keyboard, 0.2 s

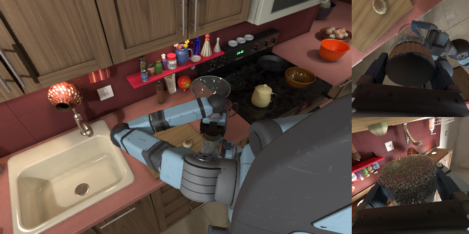R 148 911 647, -97 0 23, -23 0 -97, 94. L 142 779 647, 0 100 0, 98 0 -22, 85. Camera 1036, -2 72 69, 100 3 0

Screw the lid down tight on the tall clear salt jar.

R> x40 L> x10
